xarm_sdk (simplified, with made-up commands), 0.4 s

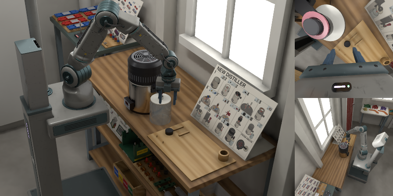R 422 -243 171, -2 -1 -100, 82 -57 -1, 56. Base. Camera -460 -1819 1363, 37 75 -55, 90 -44 0
arm.set_servo_cartesian([422.5, -243.4, 171.4, -179.5, 0.9, 55.3])
arm.set_gripper_position(436)
base.move(0.0, 0.0, 0.0)

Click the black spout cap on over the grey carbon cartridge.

arm.set_servo_cartesian([416.8, -278.4, 80.0, -180.0, 0.5, 46.2])
base.move(0.0, 0.1, 0.0)
